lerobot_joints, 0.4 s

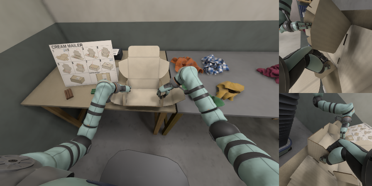R joints 52 18 -21 77 108 -116 -19, 506 -56 58, -8 1 -100, -13 99 2, 0, tips 13 34 104, 16 44 105, 4 44 105. L joints 23 15 0 107 61 -84 -57, 550 188 47, 67 15 -73, -18 98 4, 0, tips 9 -33 103, 17 -43 105, 1 -43 105. Torso joints 218. Base. Head 10 44. Camera 150 13 553, 59 13 -80, 17 -98 -3
{"right_j1.pos": 52.0, "right_j2.pos": 18.5, "right_j3.pos": -20.6, "right_j4.pos": 76.9, "right_j5.pos": 108.0, "right_j6.pos": -115.5, "right_j7.pos": -18.6, "right_grip.pos": 0, "right_thumb_x.pos": 13.3, "right_thumb_y.pos": 34.4, "right_thumb_z.pos": 104.2, "right_index_x.pos": 16.3, "right_index_y.pos": 43.7, "right_index_z.pos": 104.6, "right_middle_x.pos": 3.6, "right_middle_y.pos": 43.5, "right_middle_z.pos": 105.3, "left_j1.pos": 22.8, "left_j2.pos": 14.7, "left_j3.pos": -0.5, "left_j4.pos": 107.3, "left_j5.pos": 61.1, "left_j6.pos": -83.6, "left_j7.pos": -57.3, "left_grip.pos": 0, "left_thumb_x.pos": 9.4, "left_thumb_y.pos": -33.3, "left_thumb_z.pos": 103.2, "left_index_x.pos": 16.9, "left_index_y.pos": -42.7, "left_index_z.pos": 104.6, "left_middle_x.pos": 1.2, "left_middle_y.pos": -43.0, "left_middle_z.pos": 104.6, "t1.pos": 217.7, "forward.pos": 0.0, "left.pos": 0.0, "turn_left.pos": 0.0, "pan.pos": 10.0, "tilt.pos": 43.9}

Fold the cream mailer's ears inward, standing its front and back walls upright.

{"right_j1.pos": 55.6, "right_j2.pos": 16.3, "right_j3.pos": -20.8, "right_j4.pos": 66.4, "right_j5.pos": 107.3, "right_j6.pos": -115.2, "right_j7.pos": -22.2, "right_grip.pos": 0, "right_thumb_x.pos": 16.5, "right_thumb_y.pos": 58.8, "right_thumb_z.pos": 92.8, "right_index_x.pos": 17.1, "right_index_y.pos": 33.3, "right_index_z.pos": 100.2, "right_middle_x.pos": 4.1, "right_middle_y.pos": 32.0, "right_middle_z.pos": 97.8, "left_j1.pos": 20.5, "left_j2.pos": 14.3, "left_j3.pos": -1.1, "left_j4.pos": 107.5, "left_j5.pos": 60.2, "left_j6.pos": -81.7, "left_j7.pos": -59.1, "left_grip.pos": 1, "left_thumb_x.pos": 15.7, "left_thumb_y.pos": -55.7, "left_thumb_z.pos": 92.9, "left_index_x.pos": 16.2, "left_index_y.pos": -28.3, "left_index_z.pos": 97.2, "left_middle_x.pos": 4.0, "left_middle_y.pos": -33.5, "left_middle_z.pos": 100.1, "t1.pos": 217.1, "forward.pos": 0.0, "left.pos": 0.0, "turn_left.pos": 0.0, "pan.pos": 10.0, "tilt.pos": 43.9}
